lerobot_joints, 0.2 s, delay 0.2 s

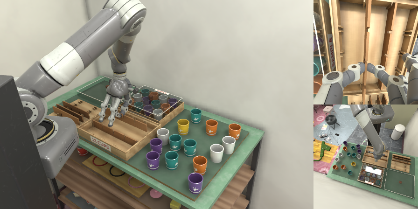R joints 53 56 52 110 -70 61 -142, 527 -94 105, -11 5 -99, -90 42 12, 0, tips 0 -12 175, 30 95 176, 0 10 177, -30 95 176. Torso joints 847. Base. Camera -530 -535 835, 83 21 -52, 22 -98 -5
{"j1.pos": 53.2, "j2.pos": 56.1, "j3.pos": 52.1, "j4.pos": 110.0, "j5.pos": -70.4, "j6.pos": 60.5, "j7.pos": -142.2, "grip.pos": 0, "thumb_x.pos": 0.0, "thumb_y.pos": -12.1, "thumb_z.pos": 174.8, "index_x.pos": 30.3, "index_y.pos": 95.2, "index_z.pos": 176.2, "middle_x.pos": 0.0, "middle_y.pos": 9.8, "middle_z.pos": 177.1, "ring_x.pos": -30.3, "ring_y.pos": 95.1, "ring_z.pos": 176.3, "t1.pos": 847.4, "forward.pos": 0.0, "left.pos": 0.0, "turn_left.pos": 0.0}

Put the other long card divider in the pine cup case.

{"j1.pos": 54.4, "j2.pos": 56.6, "j3.pos": 52.4, "j4.pos": 110.3, "j5.pos": -70.1, "j6.pos": 59.4, "j7.pos": -142.7, "grip.pos": 0, "thumb_x.pos": 0.0, "thumb_y.pos": 7.4, "thumb_z.pos": 165.2, "index_x.pos": 30.3, "index_y.pos": 94.8, "index_z.pos": 176.4, "middle_x.pos": 0.0, "middle_y.pos": -19.5, "middle_z.pos": 160.1, "ring_x.pos": -30.3, "ring_y.pos": 94.7, "ring_z.pos": 176.5, "t1.pos": 847.3, "forward.pos": 0.0, "left.pos": 0.0, "turn_left.pos": 0.0}
